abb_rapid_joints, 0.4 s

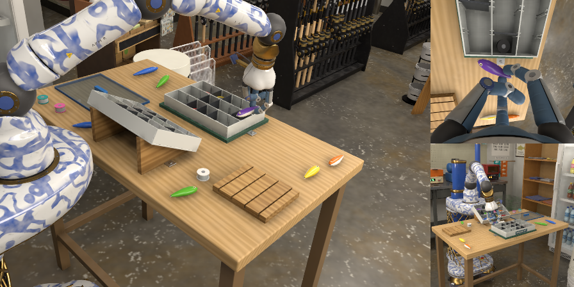R joints 24 53 6 61 10 62 2, 659 -161 96, 15 20 -97, 89 -45 4, 21, tips 0 28 102, 10 4 146, -14 8 147. Torso joints 503. Base. Camera -226 -800 647, 64 56 -53, 68 -73 6
MoveAbsJ [23.7,53.1,6.2,60.9,9.9,62.5,1.9], vmax, fine, tool0;
g_MoveTo 21.0;
Set_thumb [0.0,28.4,101.7];
Set_index [10.3,4.3,145.7];
Set_middle [-13.8,8.0,147.3];
Set_torso [503.1];
Set_base [0.0,0.0,0.0];

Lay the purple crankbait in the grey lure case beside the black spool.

MoveAbsJ [27.6,51.1,14.2,66.0,5.1,60.6,-28.2], vmax, fine, tool0;
g_MoveTo 6.5;
Set_thumb [0.0,28.5,101.6];
Set_index [6.5,4.6,144.3];
Set_middle [-9.7,7.0,145.5];
Set_base [-0.1,0.0,0.0];
